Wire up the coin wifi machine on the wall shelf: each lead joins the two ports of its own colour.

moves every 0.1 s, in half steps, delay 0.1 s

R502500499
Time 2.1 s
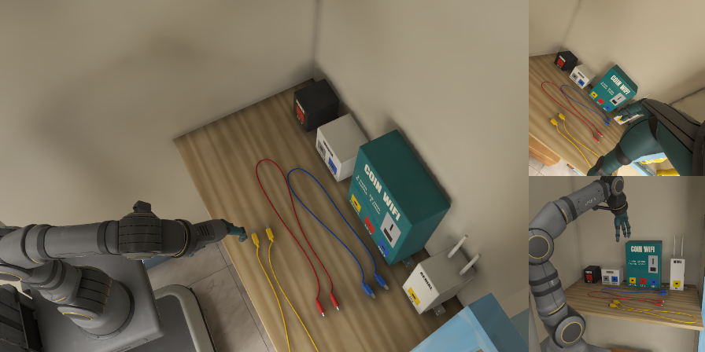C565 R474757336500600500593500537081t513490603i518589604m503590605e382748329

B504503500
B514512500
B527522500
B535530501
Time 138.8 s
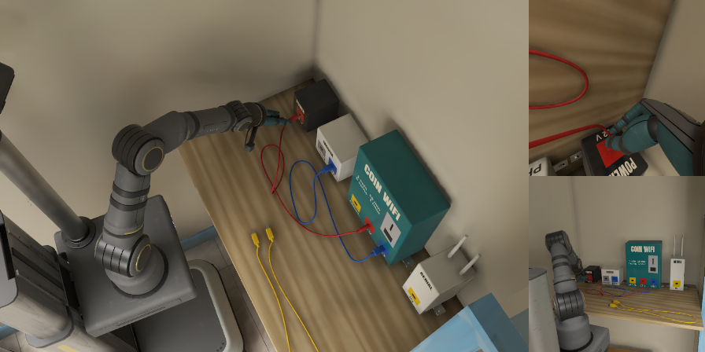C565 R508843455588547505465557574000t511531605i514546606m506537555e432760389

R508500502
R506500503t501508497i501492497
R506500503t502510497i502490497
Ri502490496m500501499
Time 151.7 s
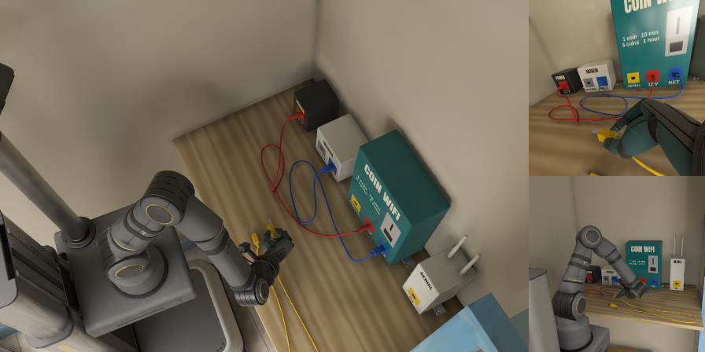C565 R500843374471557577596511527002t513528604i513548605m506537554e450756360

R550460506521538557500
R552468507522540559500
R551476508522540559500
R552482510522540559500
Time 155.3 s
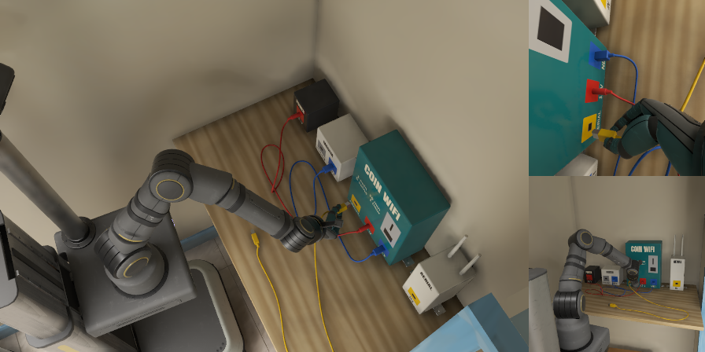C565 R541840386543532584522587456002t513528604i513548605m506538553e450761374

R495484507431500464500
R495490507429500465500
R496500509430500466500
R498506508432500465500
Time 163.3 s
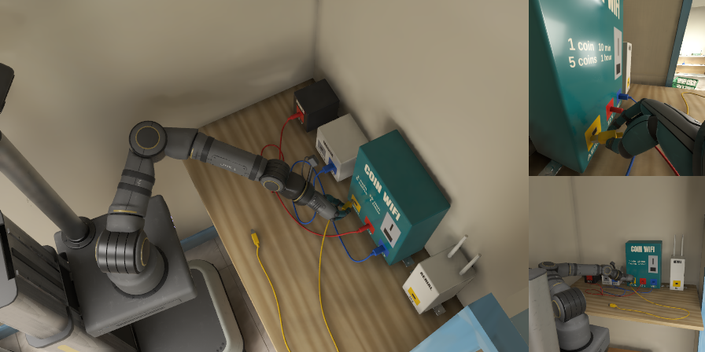C565 R545842389566570528543496410001t510529604i517548605m506538553e427797414

Rt512518493i500483492
R502500499t512523489i502478488
R500500500t511524489i501475486
R494500497t511524489i500474485
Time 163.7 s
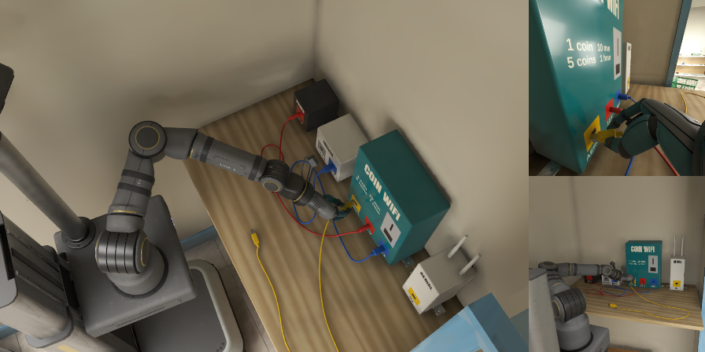C565 R545842389566570528542496410000t512530603i517548605m506538553e426797414

R489500493i503476487
R487500489i504477488
R488500491t499523489i505478489
R492500493t494520491
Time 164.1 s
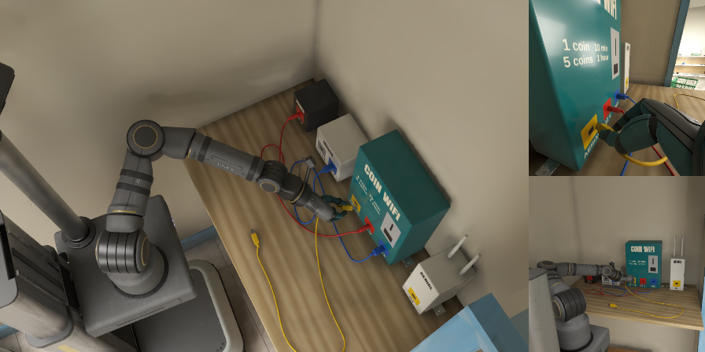C565 R544842388566570528542497410000t527533603i514547605m506538553e425796414

Rt490521491i505476488
hold
hold
hold
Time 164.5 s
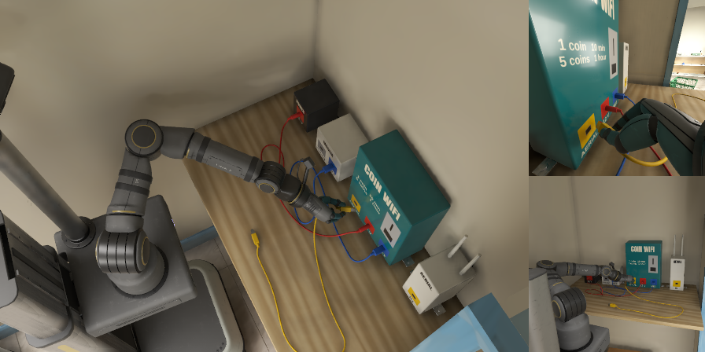C565 R543842388566570528542496410000t526533602i513548605m506538553e424795414

R492496493500494504500
R480494486502486508500e503424473
R472492479505474518500
R467492475508464526500
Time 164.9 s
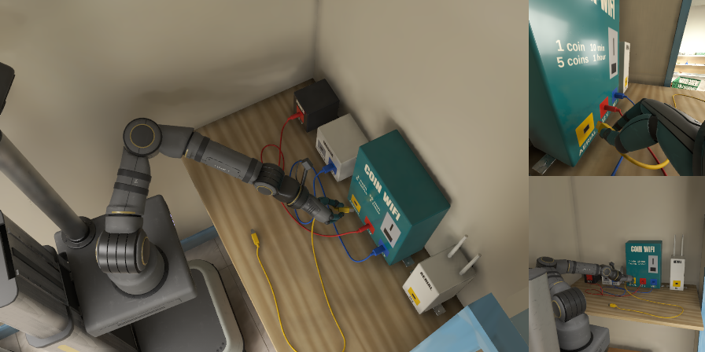C565 R540842387561572533548499412000t526533603i513548605m506538553e425785410

R466490473507454533500
R465488476506446535500e542356352
R467484479504440535500e531408381
R469488483501438534500e525450419
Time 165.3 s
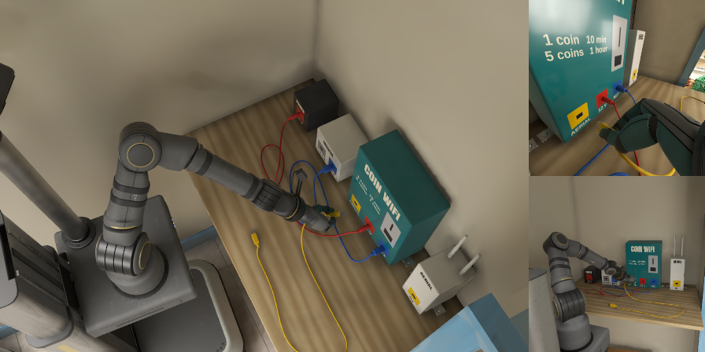C565 R534841383537580548568513428000t526533603i513548605m506538553e432760388

R471492482500436532500e527472438
R473494481496434530500e529484454
R471496482497432523500e532490459
R472498484496432516500
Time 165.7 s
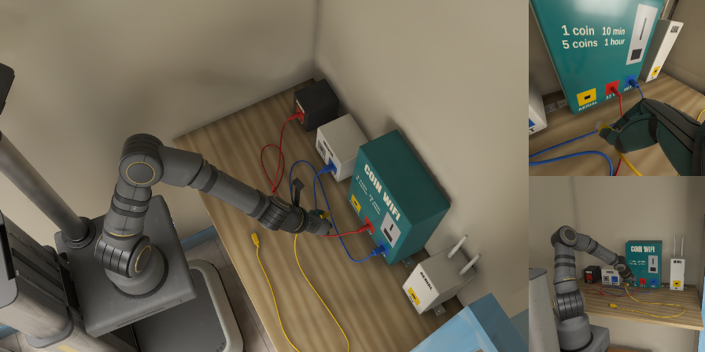C565 R529840381508583555584524451000t526533603i513548605m506538553e435756381

R473500485500430507500
R471500486503430501500
R471502486508430493500
R470502485512432489500
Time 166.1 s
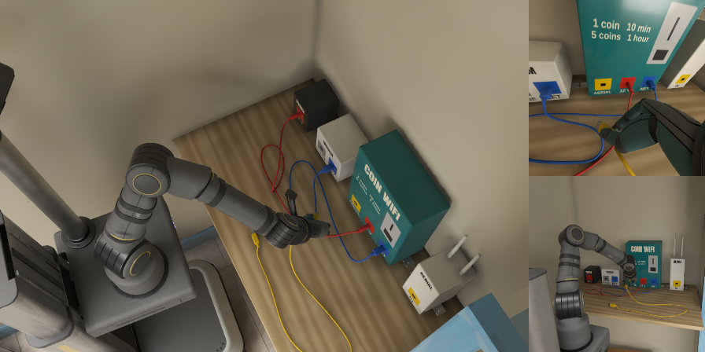C565 R524840379484584552595527486000t526533603i513548605m506538553e440755375

R469504486517434486500
R469506486522436483500
R469510486530438483500
R468512484534440483500e562534476
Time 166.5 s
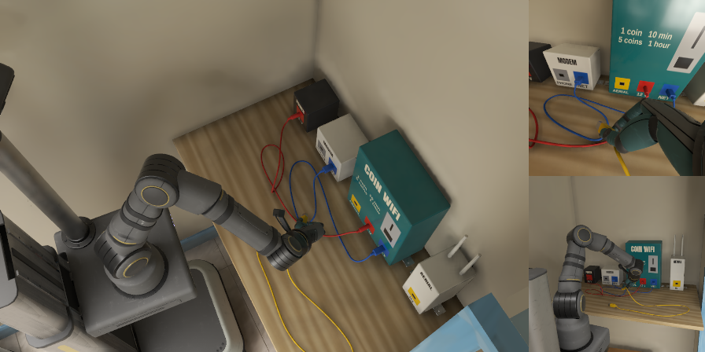C565 R518841377471581552595519523000t526533603i513548605m506538553e446756369

R466514485539442484500e569544476
R463518484541444488500
R462524485543446491500
R461530488543448494500
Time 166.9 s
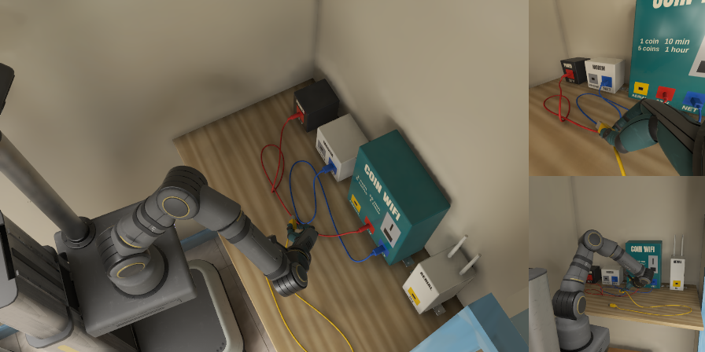C565 R511844374458571557582502558000t526533603i513548605m506538553e459764364

R461538492532462495500
R462542499521476497500
R471538505
R480530509
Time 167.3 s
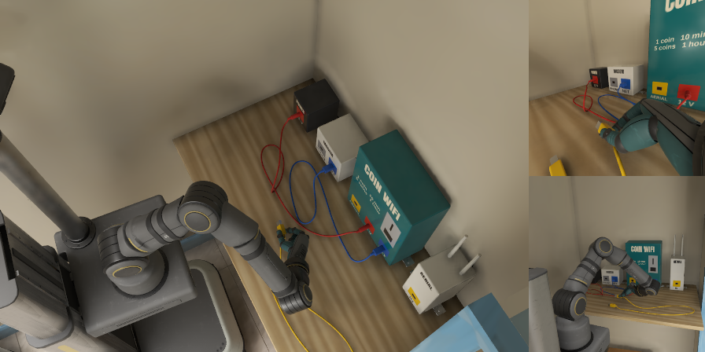C565 R506849374450564559571491570000t526533603i513548605m506538553e465771361

R489518509
R495512507
hold
hold
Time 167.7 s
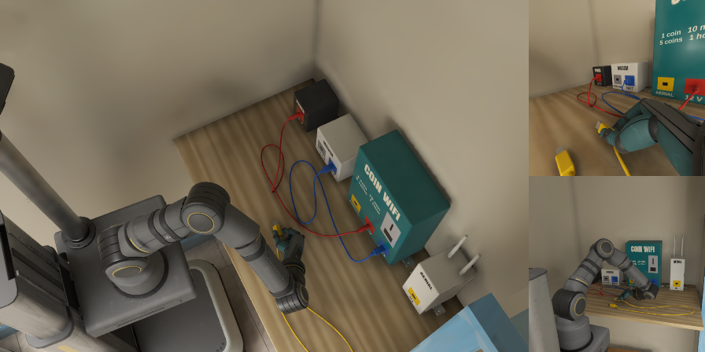C565 R504852375450563559570490571000t526533603i513548605m506538553e466772361

hold
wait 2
Rt495511496i503486495
R501498502499502503500t499500500i500499500
Rt500499500i500501500
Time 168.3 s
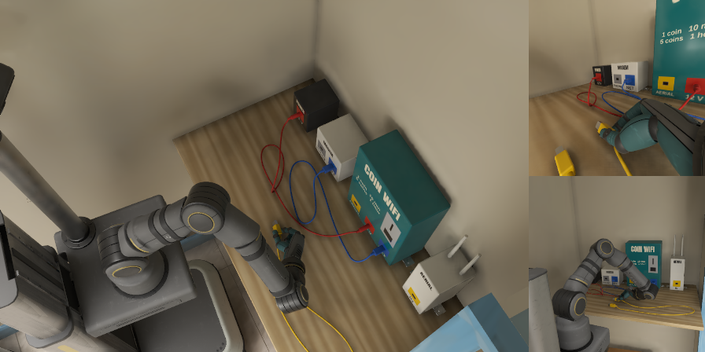C565 R504852375450563559570490570000t526533603i514549606m506538553e466772361

Rt500499499i499501499
R500500500500500500500t500499499i500501499
Rt500498500i500502500
Rt495490502i500508500m500499503
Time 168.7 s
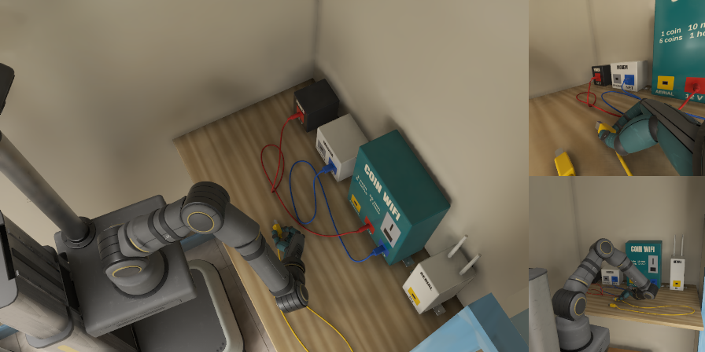C565 R504852376449563559571491570001t526530602i513551605m506538553e466772361

R500498500t490489502i499509500
R501488497t490492501i500506500m500499506
R501480495500502500500t493497500i500502500m500499506
R500474488498510501500t496499500m499500505
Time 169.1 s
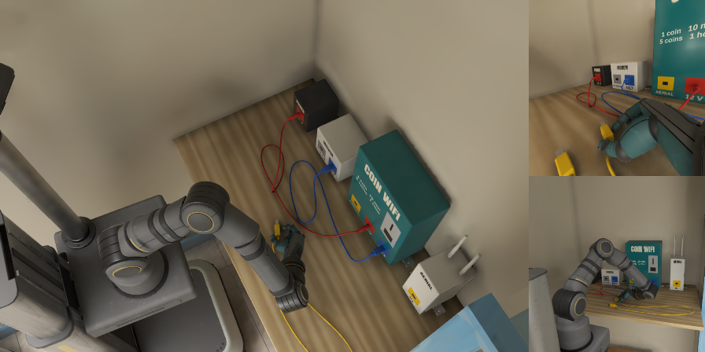C565 R504851375449563559571491570015t516521604i513559605m506536559e466772361

R500474484498520504500t497499500m499501503
R499478482498530504500m500500502
R499482482496538505500m500500501e469466502
R499486482496542505500m500500501
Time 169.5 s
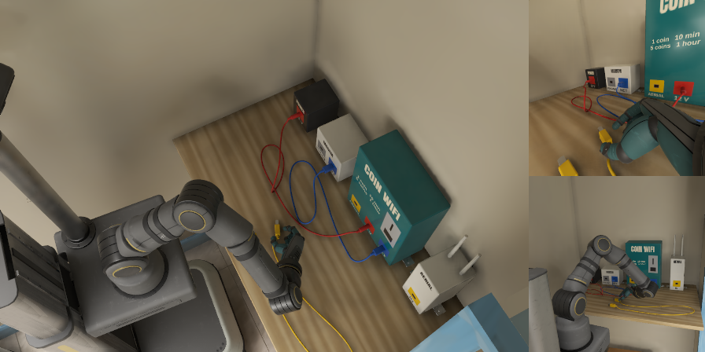C565 R504848373457563565580493560015t513520604i513560605m505536562e462767360

R499488482497544506500
R499490482497544506500
R498490480497542506500
R497492483496538505500
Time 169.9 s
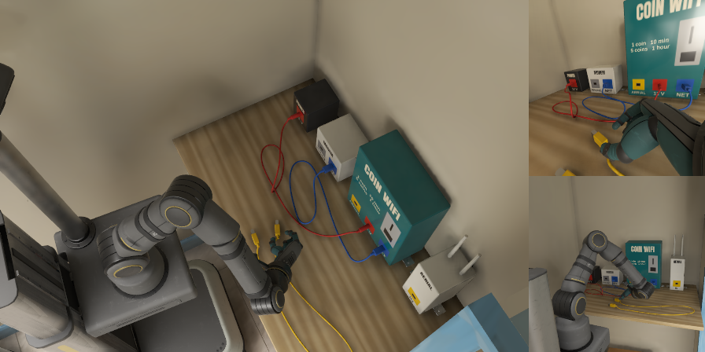C565 R504846370471563572592497539015t513520604i513560605m505536562e456761360

R498494485496532505500
R499494487496526505500
R500496488498520504500
hold
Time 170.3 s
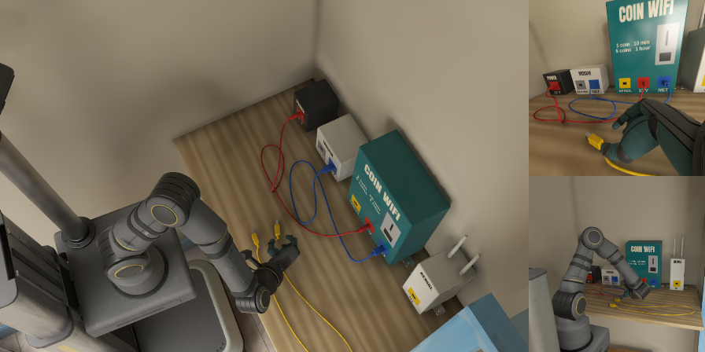C565 R504845368481564574597500525015t513520604i513560605m505536562e452758360

R500498496
R501498497500504500500
hold
hold
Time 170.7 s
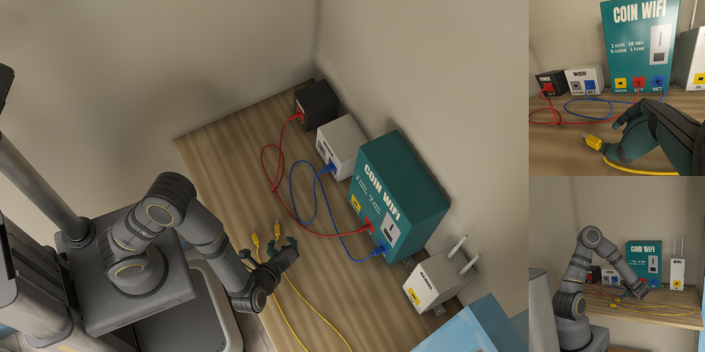C565 R504845368484564575598500521015t513520604i513560605m505536562e450757359

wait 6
R501500502
hold
hold
R497506511498506501500
R492512523498512501500
R488522535500518500500
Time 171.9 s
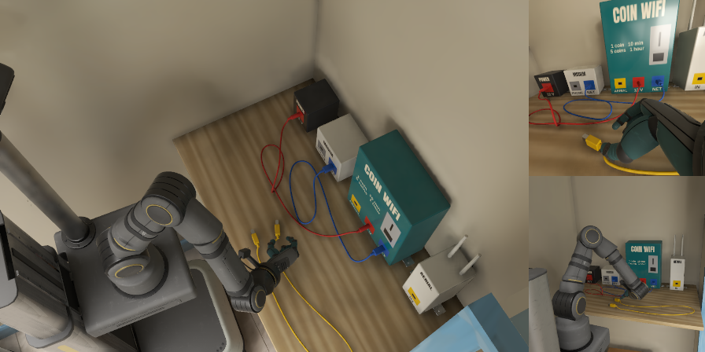C565 R504845368485564575598500520015t513520604i513560605m505536562e450757359

R488528539499520498500
R489530534500516500500
R492528526
R496522514
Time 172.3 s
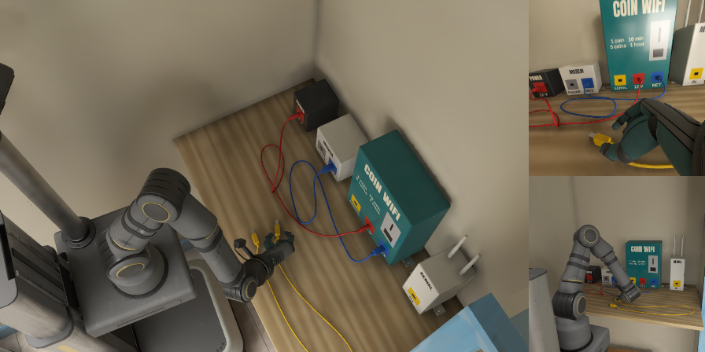C565 R503849374492564576599500510015t513520604i513560605m505536562e448755361

R500516507500502500500
hold
R501504502
hold
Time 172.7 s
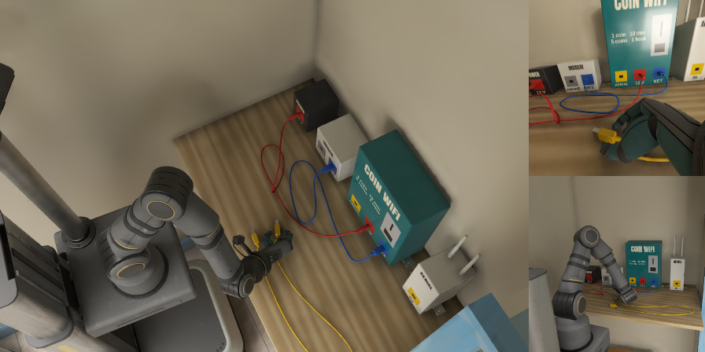C565 R502852376494564576600500508015t513520604i513560605m505536562e449757362

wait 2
Rt500502500i500497500
Rt500504500i500495500
Ri500495500
Rt500504500i500494500
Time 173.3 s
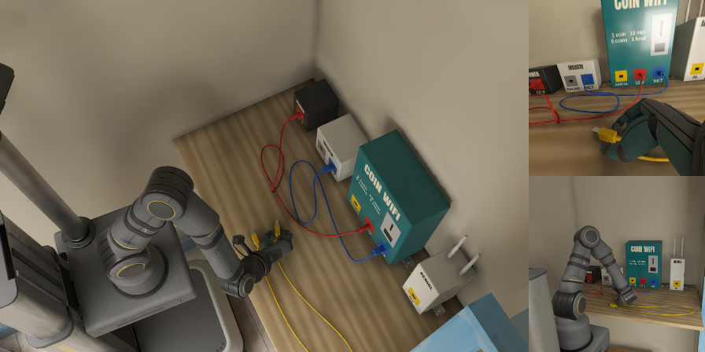C565 R502852376494564576600500508012t513522604i513556606m505536562e449757362

Ri500494500
Rt499503500i500494500
Rt500503500i501494500
Rt500504500i501494500
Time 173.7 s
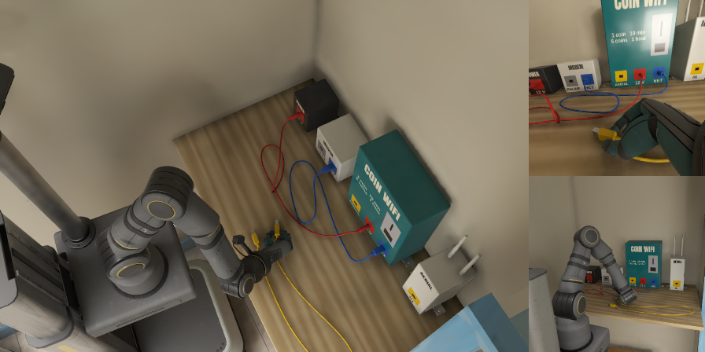C565 R502852376494564576600500508006t513525604i513550606m505536562e449757362

Rt500501500i501496499
Rt500507498i501492497m500500498
Rt501512496i502488494m500500497
Rt501514495i502487494
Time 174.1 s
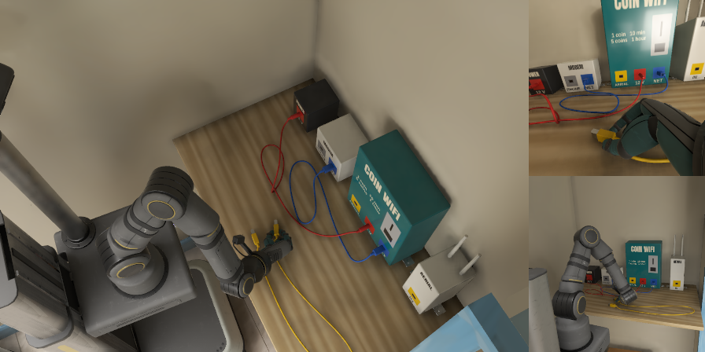C565 R502852376494564576600500508004t513526605i514547606m505536562e449757362

Rt501514496i502486495m500500497
Ri502487495
Rt502514496m500500497
hold
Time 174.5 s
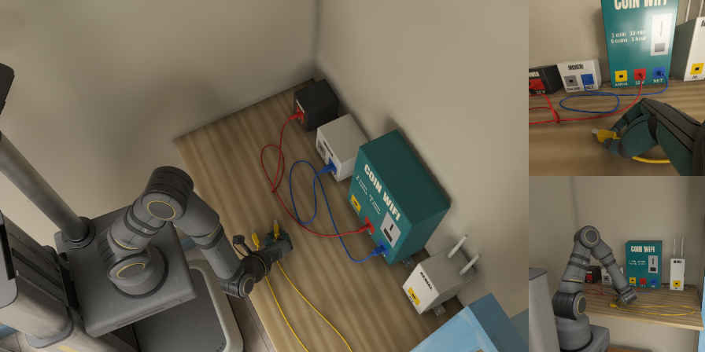C565 R502852376494564576600500508002t513527604i513547605m505537558e449757362

hold
R503480498502502503500m500500497
R506460499506506510500
R513444499515512522500
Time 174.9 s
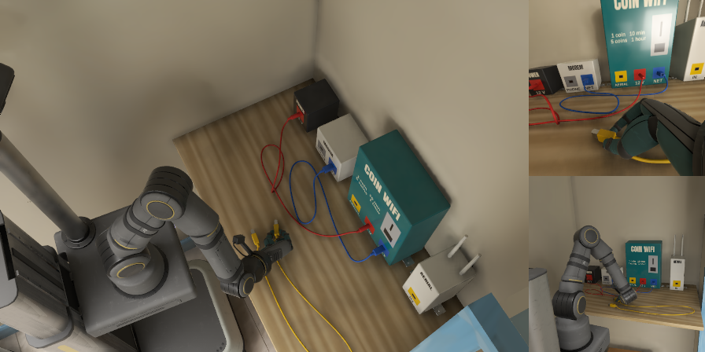C565 R502851376493564577600501508002t513527604i513547605m505537555e449756362

R522440501524518534500
R533444502532524544500m500501499
R543450503537528553500
R549458504536530555500e506504506
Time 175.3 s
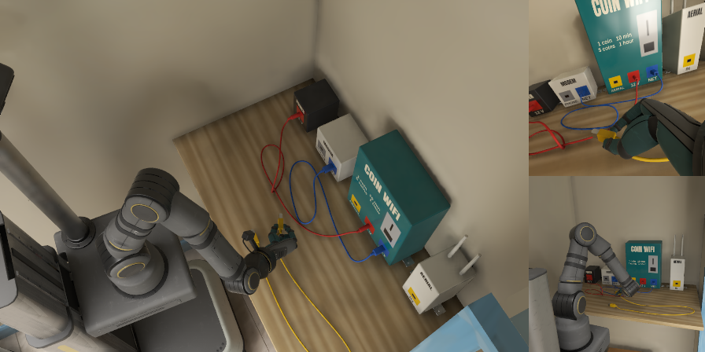C565 R506841376491552585598519499003t513527604i513547605m505537554e443753360

R551468505536532558500
R554476506537534560500
R554484506535534561500
R554490506535536561500
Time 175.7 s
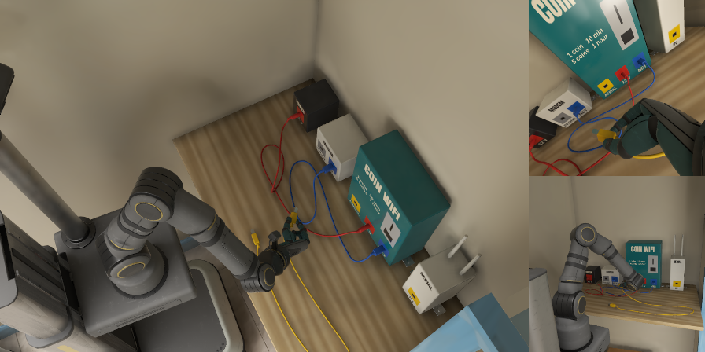C565 R514835377493531595586550490003t513527604i513547605m505538553e445754361

R553494509532536560500
R554500510532536560500
R554504510530536561500
R555512512530536561500
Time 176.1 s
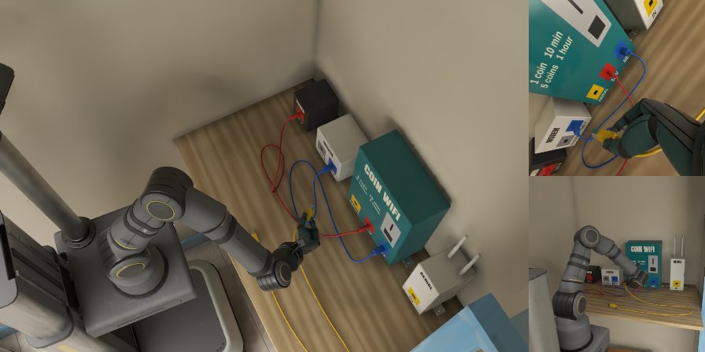C565 R523834379504513599563577487003t513527604i513547605m505538553e449757362

R554516513529536562500
R554522518529536562500
R554528518526538561500
R550530520522534554500
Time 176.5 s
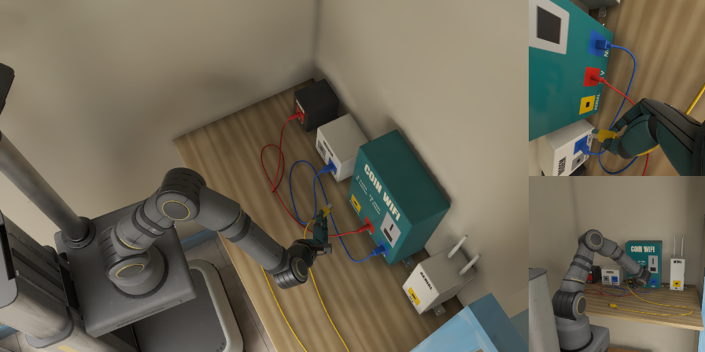C565 R532836381521502598531595492003t513527604i513547605m505538553e455761364

R544530521518530547500
R536526519514522536500e525532516
R530522515510516526500
R522518510506510515500
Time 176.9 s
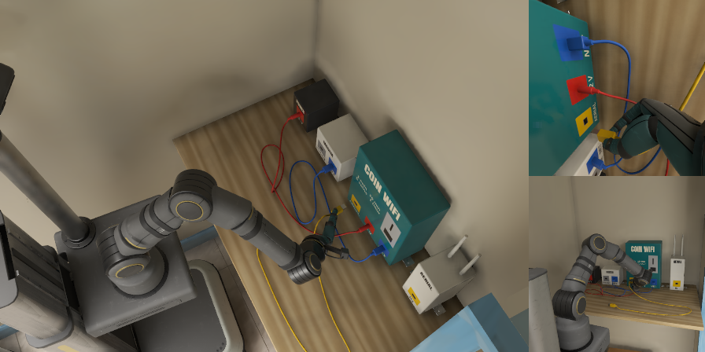C565 R539841384536499593505600499003t513527604i513547605m505538553e460767365

R516512507502506508500
R509508504
R505504501
hold
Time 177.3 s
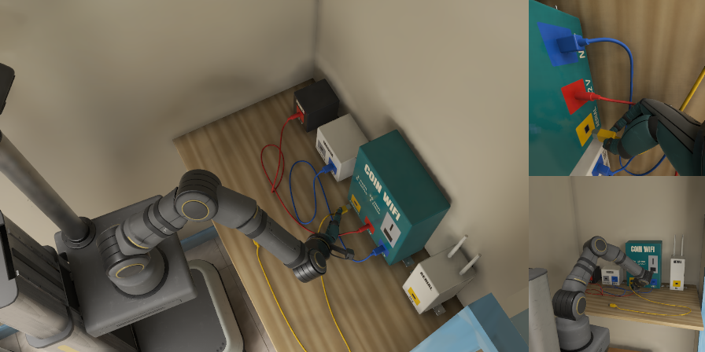C565 R542843385539500592500600500003t513527604i513547605m505538553e463770367

hold
hold
Ri502486495m500500499
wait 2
R506502506500498504500
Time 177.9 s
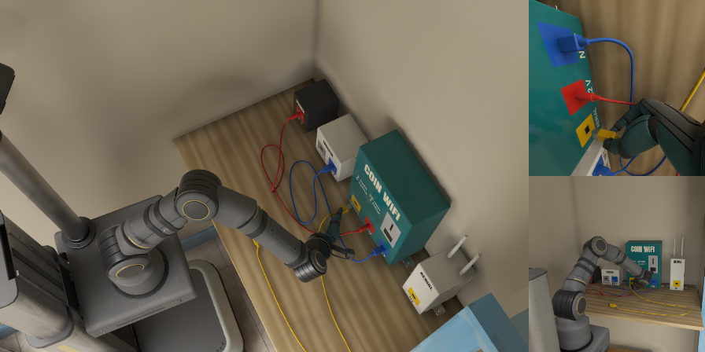C565 R542843385539500592500600500003t513527604i513547606m505538553e463770367

R512504509498496508500
R516506512
R517504509499498505500i503485494
R514502508
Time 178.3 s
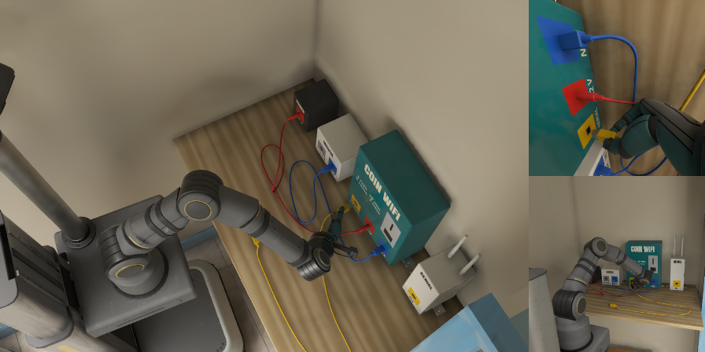C565 R543844386538502593497600499003t513527604i513547606m505538553e464771367

R513500506
R508502507
R506502506
R506502506
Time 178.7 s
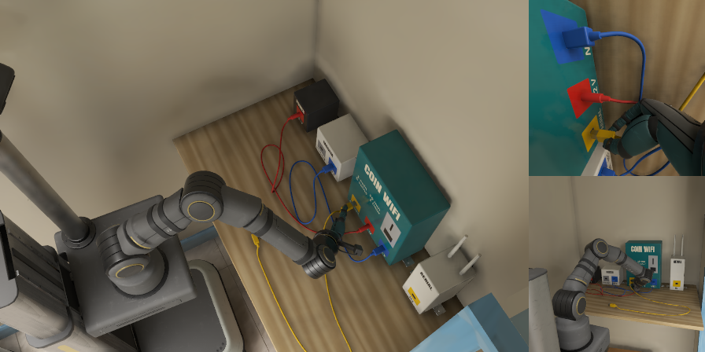C565 R545844388538502593496600499003t513527604i515547606m505538552e465773367

R507498505
hold
hold
hold
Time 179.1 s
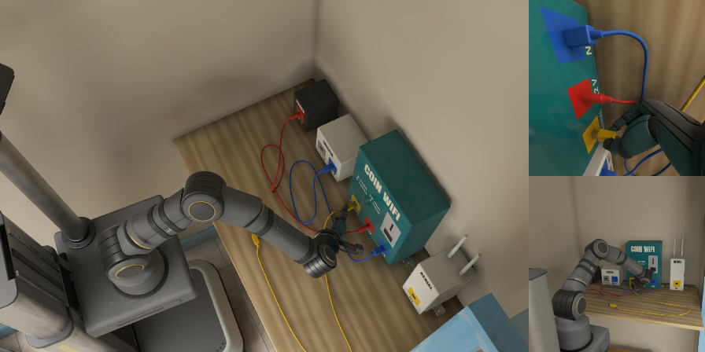C565 R546844388538502593496600499003t512527604i515547606m505538552e465773367

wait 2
R505498504t503523491i503476488m500500501
R506496503t505533483i506467479
R507496505t505534482i506466478
R507496505
